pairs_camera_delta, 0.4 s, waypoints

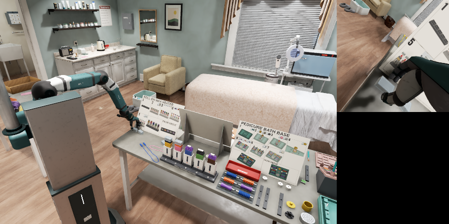R -290 137 1724, 0 89 45, 57 -37 73, 40, tips 15 20 124, 21 74 125, 4 75 125. Base. Camera 958, 1 -89 -46

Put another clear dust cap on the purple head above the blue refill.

position x=-6 y=+11 z=+10 rotation rx=+0.2 ry=-0.7 rz=-0.4 grip=-22 thumb thumb_x=+0 thumb_y=+9 thumb_z=+0 index index_x=+0 index_y=-9 index_z=+0 middle middle_x=+0 middle_y=-10 middle_z=+0 | base forward=+0 left=+0 turn_left=+0.0
